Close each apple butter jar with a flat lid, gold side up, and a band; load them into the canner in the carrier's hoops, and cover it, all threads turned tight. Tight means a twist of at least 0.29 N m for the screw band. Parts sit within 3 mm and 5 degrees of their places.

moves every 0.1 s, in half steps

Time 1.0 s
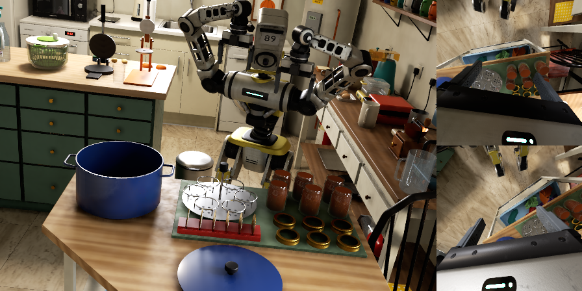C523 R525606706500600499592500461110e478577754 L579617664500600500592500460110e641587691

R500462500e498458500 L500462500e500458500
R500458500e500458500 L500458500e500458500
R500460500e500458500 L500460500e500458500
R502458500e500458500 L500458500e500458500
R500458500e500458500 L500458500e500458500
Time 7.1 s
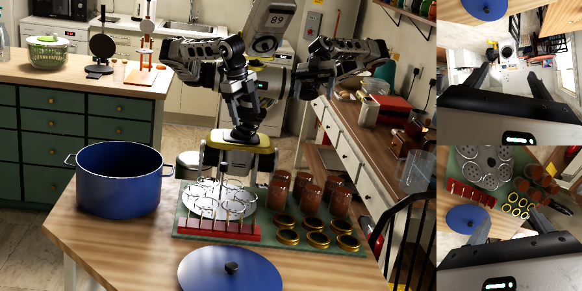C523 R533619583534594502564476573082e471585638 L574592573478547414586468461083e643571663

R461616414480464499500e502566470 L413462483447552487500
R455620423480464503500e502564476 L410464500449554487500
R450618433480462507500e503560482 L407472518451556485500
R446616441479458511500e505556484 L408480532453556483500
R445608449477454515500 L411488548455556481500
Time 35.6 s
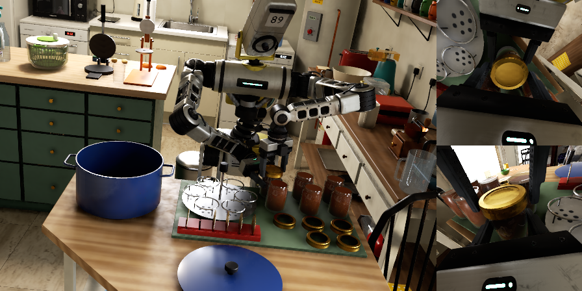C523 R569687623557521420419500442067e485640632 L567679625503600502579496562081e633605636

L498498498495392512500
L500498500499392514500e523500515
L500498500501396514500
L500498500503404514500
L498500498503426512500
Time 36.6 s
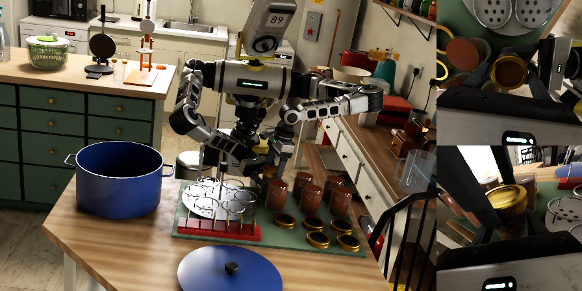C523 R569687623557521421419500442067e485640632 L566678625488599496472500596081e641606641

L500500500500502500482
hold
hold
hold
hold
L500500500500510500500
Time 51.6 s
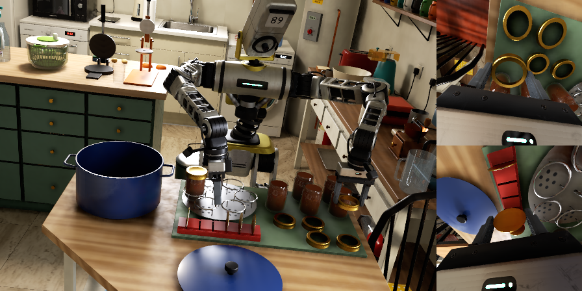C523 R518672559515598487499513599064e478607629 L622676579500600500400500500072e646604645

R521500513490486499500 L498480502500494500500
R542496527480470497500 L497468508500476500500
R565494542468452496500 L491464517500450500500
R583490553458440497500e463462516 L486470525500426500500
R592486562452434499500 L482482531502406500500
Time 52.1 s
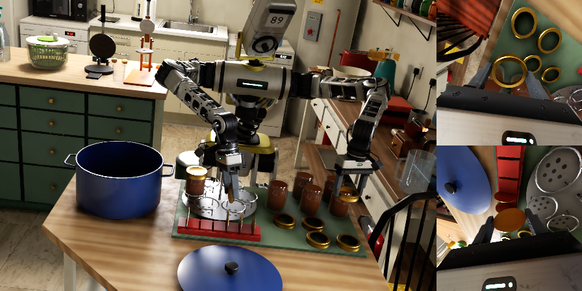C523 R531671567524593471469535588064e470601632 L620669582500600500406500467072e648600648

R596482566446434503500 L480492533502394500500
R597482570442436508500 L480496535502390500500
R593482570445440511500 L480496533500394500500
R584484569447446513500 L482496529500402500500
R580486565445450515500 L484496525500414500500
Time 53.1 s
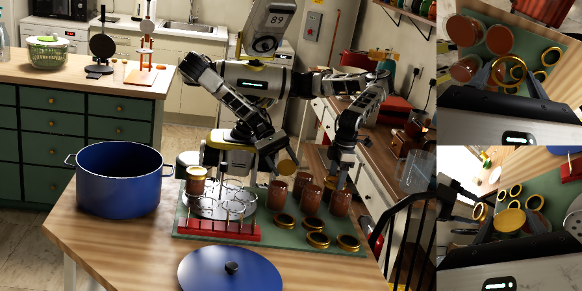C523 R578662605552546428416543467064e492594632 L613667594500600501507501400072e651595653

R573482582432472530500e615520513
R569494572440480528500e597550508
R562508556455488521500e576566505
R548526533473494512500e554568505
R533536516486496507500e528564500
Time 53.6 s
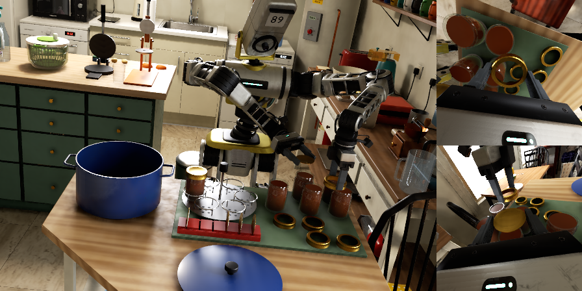C523 R595662622557522421418502442064e516605634 L613667594500600501506501400072e651595653

R516534505e512550499
R506522502e498534496
R502512500e498518498
hold
hold
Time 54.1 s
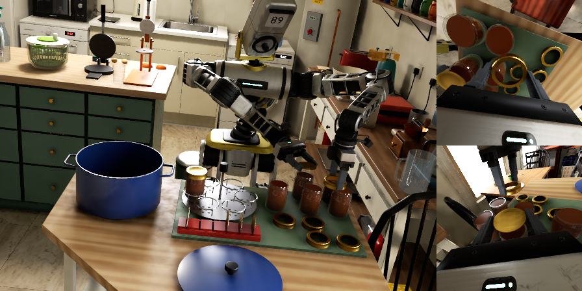C523 R597667622557521421419500442064e517613634 L613667594500600501506501400072e651595653

hold
R500506500e500510500
R500514500e494524496
R498522500e490538495 Le500498500
R498526502e486546495
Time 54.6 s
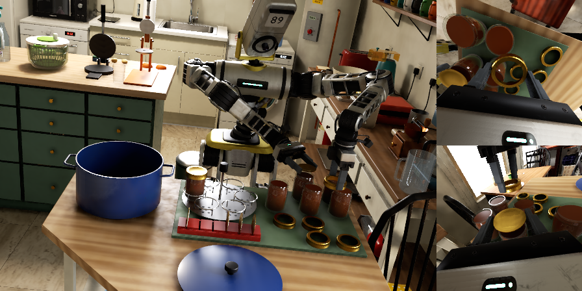C523 R597670622557522421419500442064e516617633 L613667594500600501506501400072e651595653

R500526500e488542497
R500524500e490536499
R500518502e494528500
R500510500e494522500
R500504500e496512500
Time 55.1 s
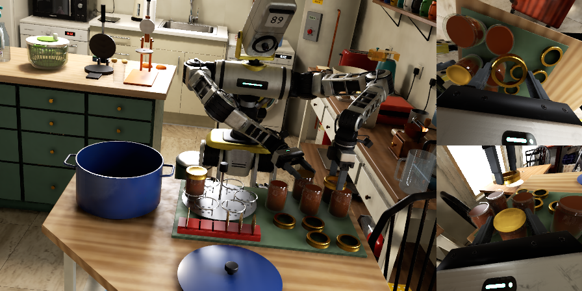C523 R597675623557521421419500442064e513626633 L613667594500600501506501400072e651595653

Re498504500
hold
hold
R500502500500500500518
hold
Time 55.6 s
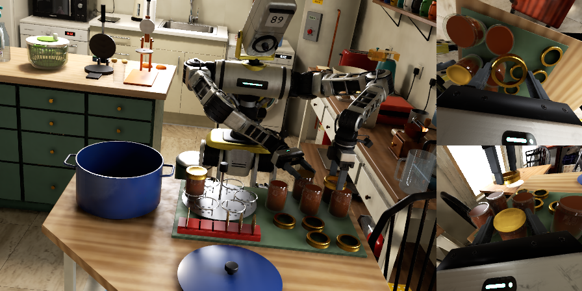C523 R597676623557521421419500442079e513627633 L613667594500600501506501400072e651595653

hold
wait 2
R500504500e498506500 L496500504
R500510500e492520501 L491500515
R502522498e488538503 L480498533
R502532498e484550505 L469498554
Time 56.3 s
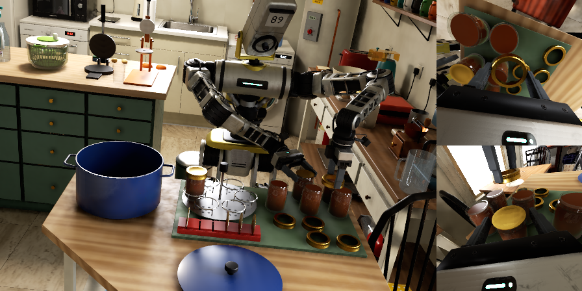C523 R597678622557521421419500442082e512631633 L611667597500600501506501400072e652594654

R502540498e485556509 L459500575
R502540500e485554511 L451498587
R502534500e489544511 L450498589
R500522500e490528507 L451500583
R500510498e494516504 L464500562
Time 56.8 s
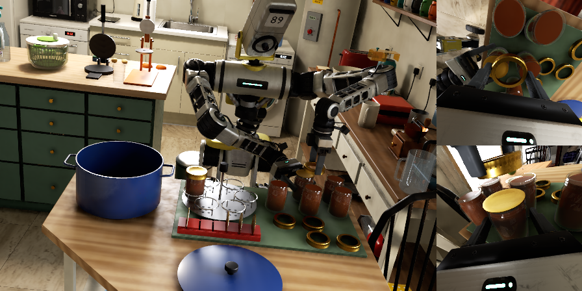C523 R597687622557521421419500442082e509643636 L599666619501600500506500400072e655591659

R500504500 L477500542
L487500521
L495500508500500502500
hold
hold
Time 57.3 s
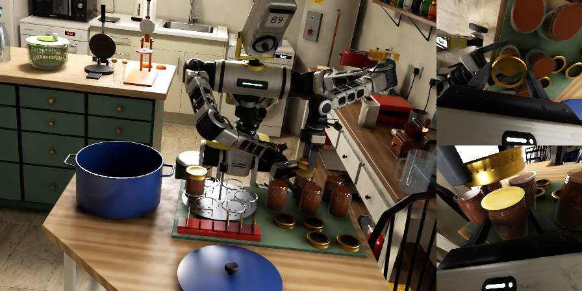C523 R597687622557521421419500442082e508644636 L596666625500600501506501400072e655591660

L500506498
L500514498
L500522498
L500528498
L500530500
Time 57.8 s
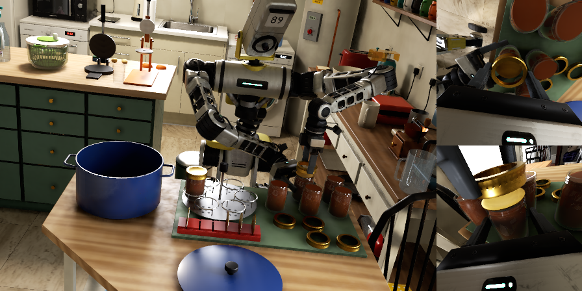C523 R597687622557521421419500442082e508644636 L596671624500600501506501400072e655592658

L500528500
L500522500e499518492
L500518500e504522494
L500514500e504520496
L500508500e504516498
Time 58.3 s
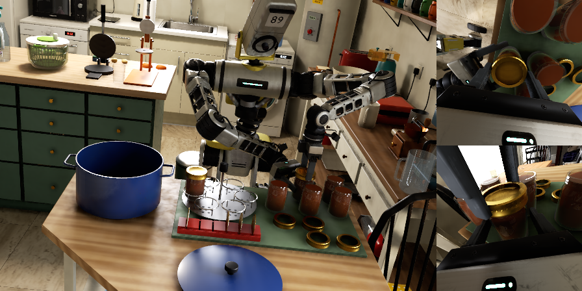C523 R597687622557521421419500442082e508644636 L595676624500600500506500400072e655596657

L500506500
R500500498
hold
hold
R500500500500500500478 L502506500500516500500
L502506500500536500500
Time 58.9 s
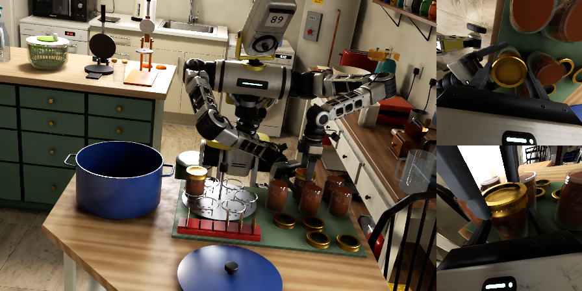C523 R597687622557521420419500442066e508644636 L596676624500600500502500400072e656598657

L500506498500564500500
L500506498500588500500
L502506498500604500500e498504498
L502506498500612498500
L500506498500614498500
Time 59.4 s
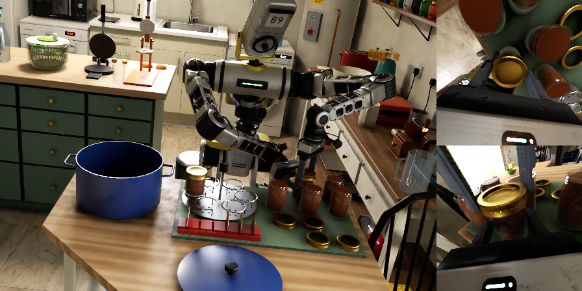C523 R597687622557521420419500442067e508644636 L595676624500600500431500428072e656599657

L500506498500614500500
L502506498500614500500e498500498
L502506498500614500500
L500506498500614498500
L500506498500614498500
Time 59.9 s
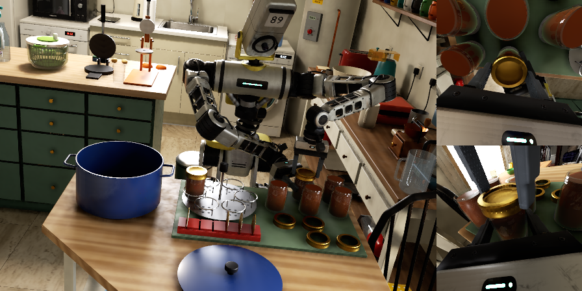C523 R597687622557521420419500442067e508644636 L595677624500600500403500522072e656600656

L500506498500616500500
L502506498498616500500e500502500
L502506498498614500500
L502506498498614498500
L502506498498614498500
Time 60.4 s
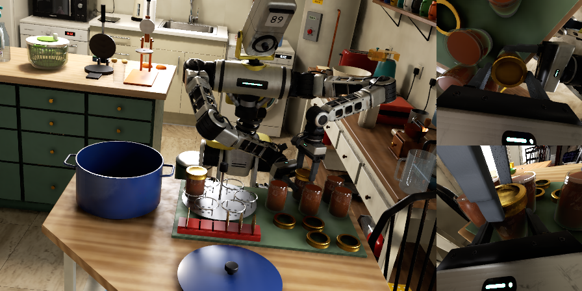C523 R597687622557521420419500442067e508644636 L595677624500600500470500595072e657601656

L502506498498614500500e500504500
L502506498498614500500
L502506498498614500500
L502506498498614500500e500502500
L502506498498616500500
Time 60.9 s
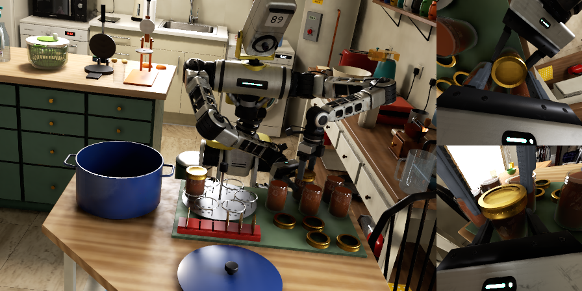C523 R597687622557521420419500442067e508644636 L595677625499600501566500575072e657602656

L502506498498616500500
L502506498498614500500
L502506498498614500500e500502500
L502506498500614500500
L502506498500610500500
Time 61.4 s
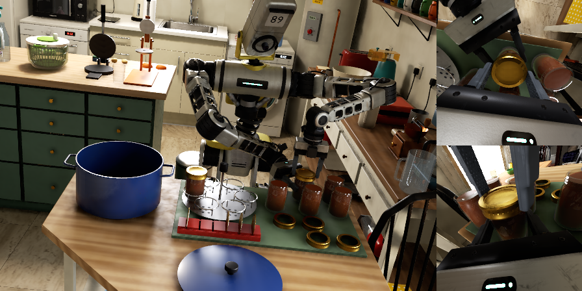C523 R597687622557521420419500442067e508644636 L595677625500600500598500481072e657603657

L502506498500600500500
L500506498500578500500e498500498
L500506498500552500500
L500504498500528500500
hold
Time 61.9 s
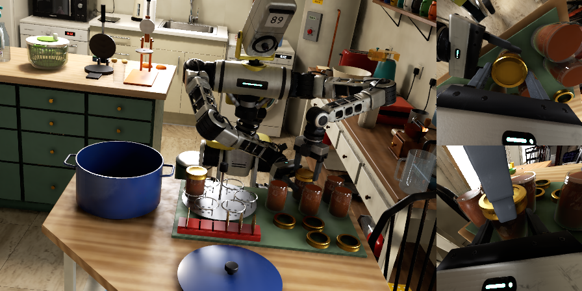C523 R597687622557521420419500442067e508644636 L595677625500600500570500429072e657603657

hold
L500504498500498500510
L500504498500494500509
L500504500500478502500
L500502502498458502500
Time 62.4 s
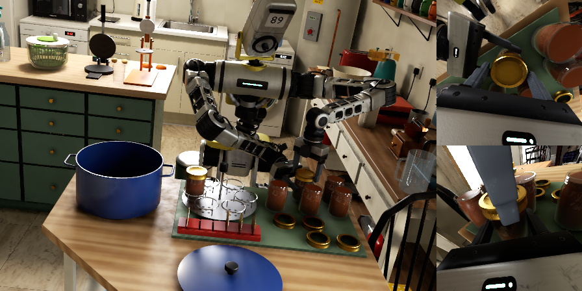C523 R597687622557521420419500442067e508644636 L595678624500600500575501433081e657604657

L500500500498432504500
L500500500498410506500e507498510
L500500500499398508500
L500500500499394508500
L500500500501394508500
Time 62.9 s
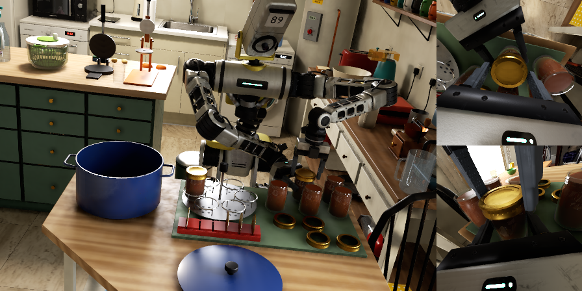C523 R597687622557521421419500442067e508644636 L595678624495600497600505507081e659605659

L500500498503392510500e507500510
L498502498503392512500
L498500500505392512500
L500500500507394514500e507502512
L500500500507394514500
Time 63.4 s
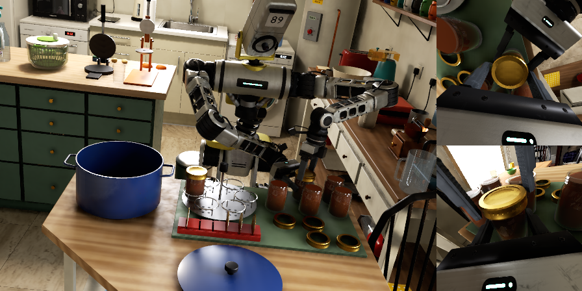C523 R597687622557521421419500442067e508644636 L595678624490599493548511587081e661605662

L500502500507392514500
L500502500507394514500
L500500498509400515500
L500500500509408515500e507502512
L500500500507430512500
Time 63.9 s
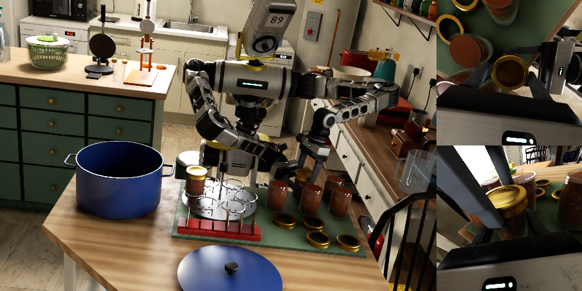C523 R597687622557521421419500442067e508644636 L595678624485598489458504591081e664607665

L500500500504454506500
L500500500502476504500
hold
hold
L500500498500500500482
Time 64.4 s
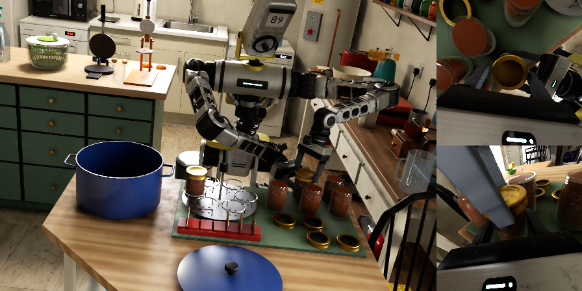C523 R597687622557521421419500442067e508644636 L595678624485598488439500579081e664607666

hold
L500500500
hold
L502500498500502498500
L500500498500512498500
L500502498500526498500
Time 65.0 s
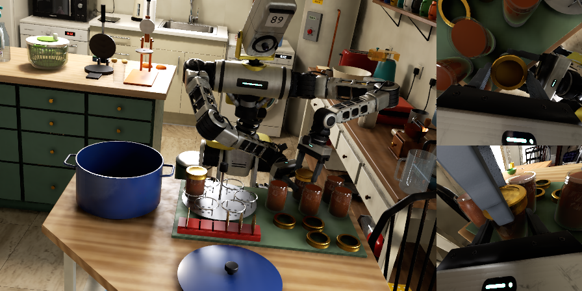C523 R597687622557521420419500442067e508644636 L595678624484598489442500581072e664607666

L500502500500552500500
L500502500500578500500
L500502500498600500500e491494489
L500502500498610500500
L502502500498616498500
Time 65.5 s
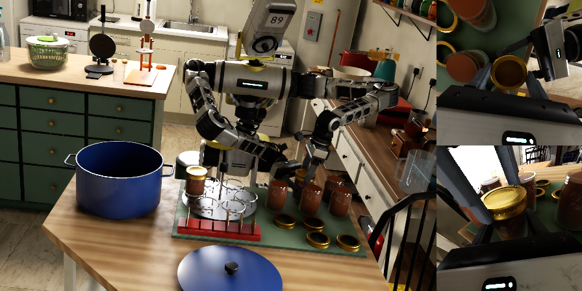C523 R597687622557521420419500442067e508644636 L595678624481598502510500599072e663607664

L502502500498616498500
L502502500498616500500
L502502500500616500500e476498465
L502502498500616500500
L502502498498614500500e472494468
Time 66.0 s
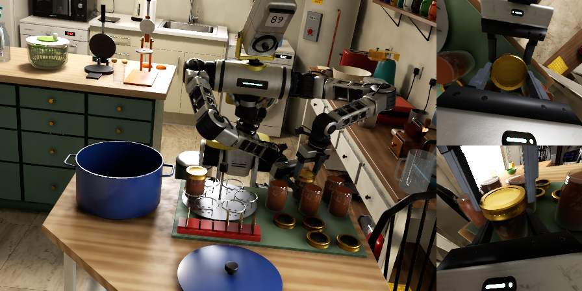C523 R597687622557521421419500442067e508644636 L595679625492598518591500540072e657607655

L502502498498604500500
L502502498498590500500
L502500498500574500500
L502500498500560500500
L502500498500544500500
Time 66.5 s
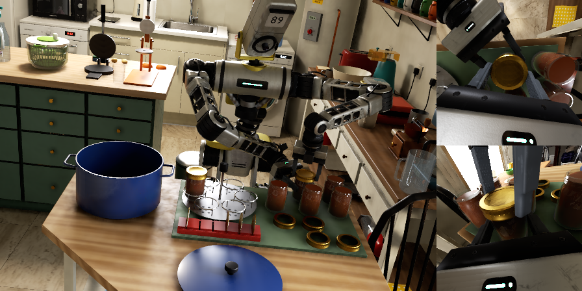C523 R597687622555521419418500443067e509645636 L596679625506598518595500468071e653607650

L500500500500532500500e494494494
hold
hold
hold
R500500500498494502520
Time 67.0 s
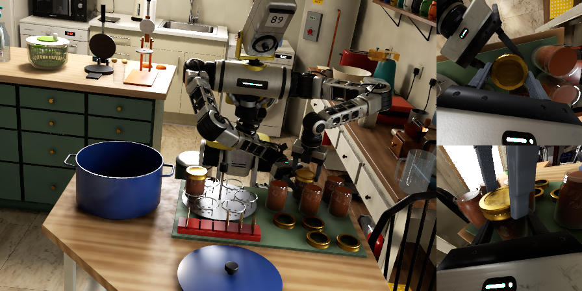C523 R597687622555521419417501444066e509645636 L596679625508598518591501458071e652606650

hold
R496498504500494502500 L500500500498500500500
R491494513e482508497 L500500498498492500500
R478488529502498502500e472518500 L500500498500490500500
R467478542506500504500e474510498 L498500498500490500500
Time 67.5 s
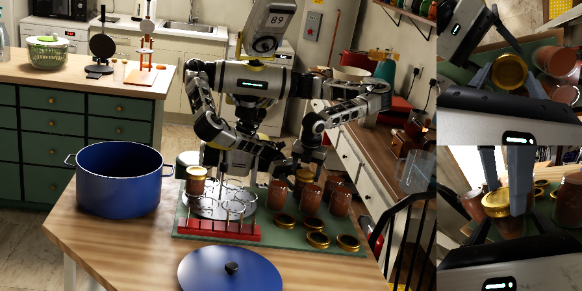C523 R595686625557522421419500441086e505646636 L596679625508598518591500459071e652606650

R463462542515500511500
R464448534527500520500 L500500500
R467434524540502530500
R467426514548502533500
R458426505548504529500e466428476 L500498500
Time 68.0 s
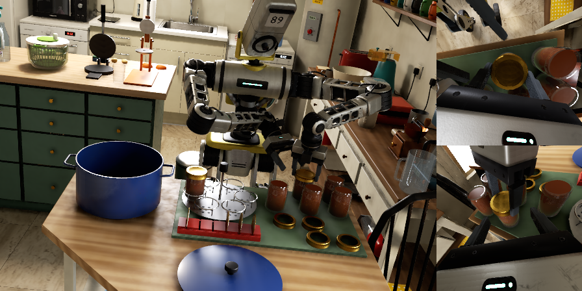C523 R585672633549553431419500442086e499637631 L595679625508598518592500461071e652607650

R441432494547508521500 L500494500
R418444477543514509500 L500482500
R397454460536522498500 L498468500
R381462449531530490500 L494454498500496500500
R374466446531534486500 L488444499500490500500
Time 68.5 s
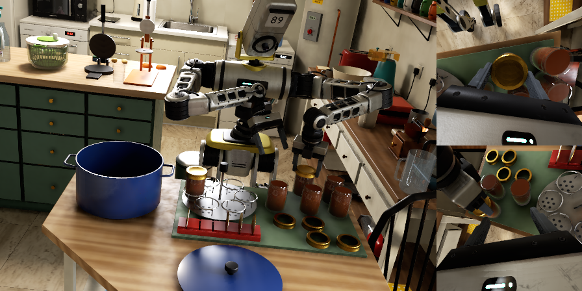C523 R562657626538577449411515457086e475628630 L595673625507598518593500462071e652605651

R370470446533540482500 L466450496500474500500
R369474450535548480500 L441466494500454500500e466474476
R365480456537558478500 L418482495500436500500e456478467
R363482462539564478500 L404492498500424500500e450482463
R362484467541570477500 L396496501500418500500e443486461
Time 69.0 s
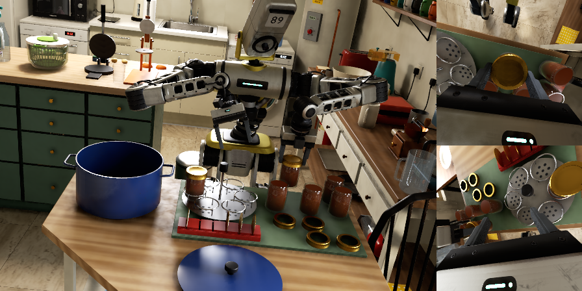C523 R527651614533585459408539509086e442628645 L579666624499598519600500507071e643599644

R362484469541572477500 L398498496500416500500e442484466
R362484469539574480500 L401498484500416502500e440484470
R362482471537576482500 L408498466498414502500
R362482471537576484500 L420496443498414500500
R362482471535576486500 L435498426500416500500
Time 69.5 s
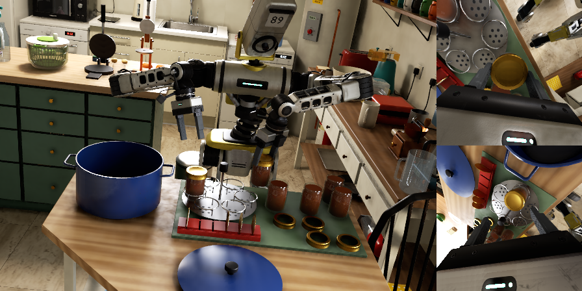C523 R490646606526592471447539576086e425625664 L553666617486598512566500575071e627595636

R368482470531572490500 L448498413500416500500
R380480473530566492500 L458498404498416500500
R409486482522552495500 L460498402498416500500e437494486
R439492488514534497500 L458498404498416500500
R470496494506516500500 L446496413498416500500
